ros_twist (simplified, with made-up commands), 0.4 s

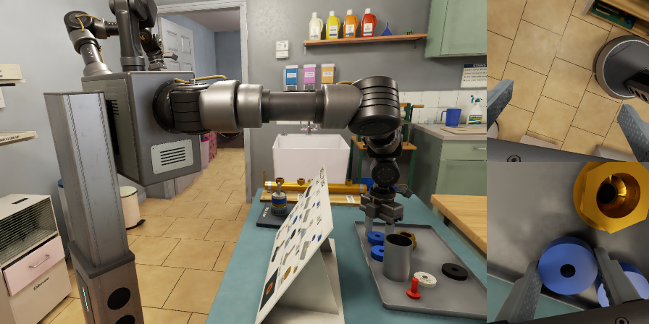R 504 -524 27, 0 0 -100, -27 -96 0, 54. L 378 434 462, 14 -14 -98, -72 -70 0, 110. Base. Camera -309 -820 490, 66 71 -27, 73 -69 -3

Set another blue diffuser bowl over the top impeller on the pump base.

right_twist: {linear: {x: 0.013, y: 0.032, z: 0.195}, angular: {x: 0.00, y: 0.02, z: 0.00}}
right_gripper: {position: 0.048}
left_twist: {linear: {x: 0.000, y: 0.000, z: 0.000}, angular: {x: 0.00, y: 0.00, z: 0.00}}
left_gripper: {position: 0.110}
cmd_vel: {linear: {x: 0.000, y: 0.000}, angular: {z: 0.000}}
